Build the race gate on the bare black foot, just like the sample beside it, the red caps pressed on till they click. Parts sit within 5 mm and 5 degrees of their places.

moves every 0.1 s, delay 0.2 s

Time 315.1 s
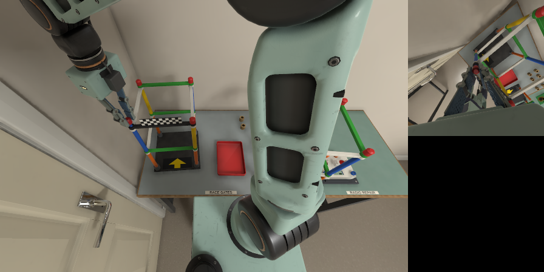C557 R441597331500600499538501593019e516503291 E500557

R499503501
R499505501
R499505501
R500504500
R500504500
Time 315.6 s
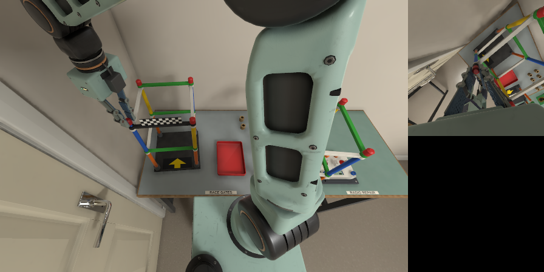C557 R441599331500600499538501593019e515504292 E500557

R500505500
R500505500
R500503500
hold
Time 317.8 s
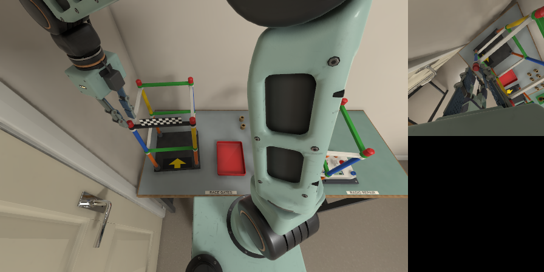C557 R441597331500600499538501593022e516503291 E500557

hold
R500502500
R500505500
R500507500
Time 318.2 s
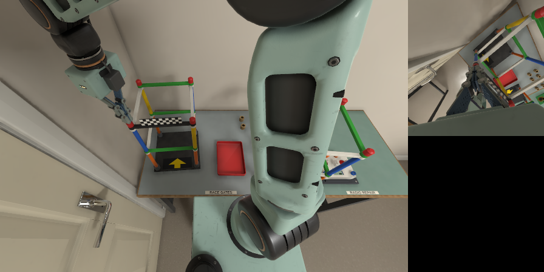C557 R441597331500600499538501593000e515503292 E500557

R500507500
R501508500
R501510500
R500512500
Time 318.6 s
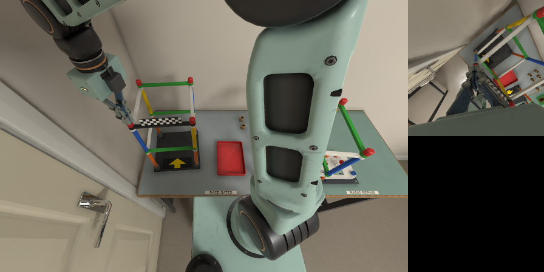C557 R441599332499600499538501593000e515503292 E500557

R500513500
R500514500
R501515500
R501516500
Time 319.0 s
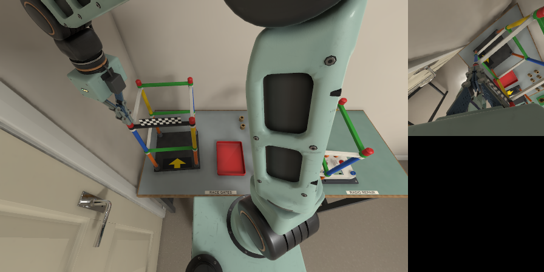C557 R440599332499600500538501593000e514503292 E500557

hold
hold
R501499500
R500485500
R499482501
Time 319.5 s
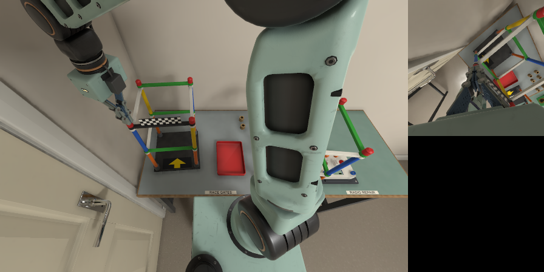C557 R441598331500600499538501593000e515503292 E500557

hold
hold
hold
hold
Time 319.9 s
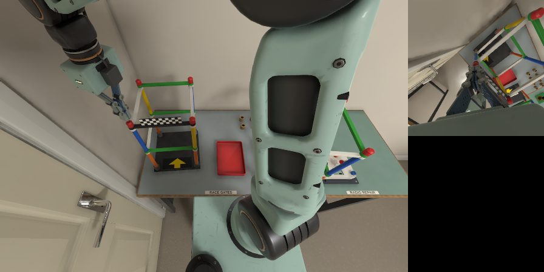C557 R441594331500600499537501593000e516503291 E500557

R500493500500500500540
R500486500500500500540
R501478498501500500540
R503472497501500500540
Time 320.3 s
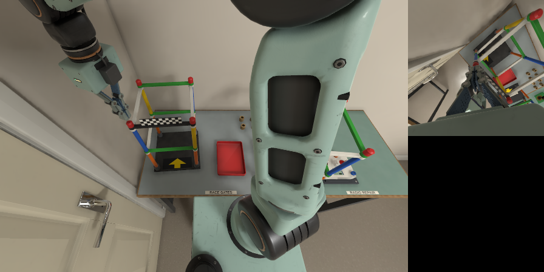C557 R441591331500600499537501593008e516503290 E500557

R505473495500500500539
R506479496
R505486497
R502491498
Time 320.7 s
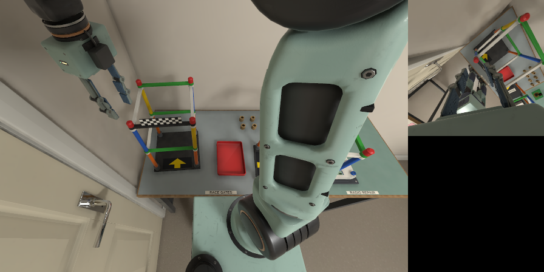C557 R443580330500600500537501593060e519501286 E500557

R501496499500500499500
hold
hold
hold
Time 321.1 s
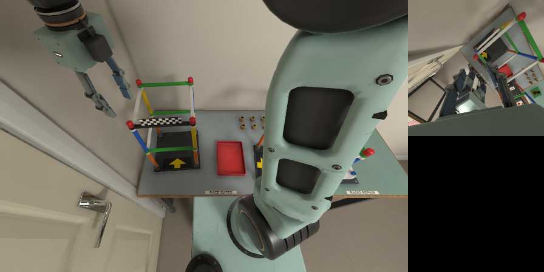C557 R444578329500600500537500593060e519500285 E500557

hold
hold
hold
hold
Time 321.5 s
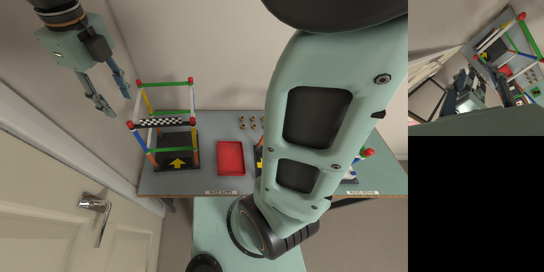C557 R444578329500600500537500593060e519501285 E500557

hold
hold
hold
hold
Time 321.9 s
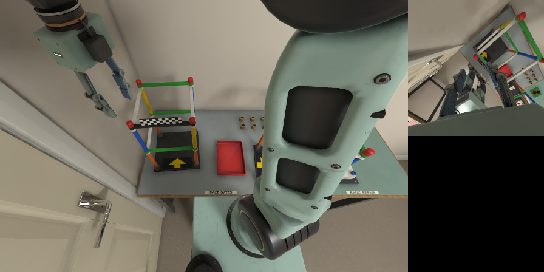C557 R444578329500600500537500593060e519501285 E500557

done
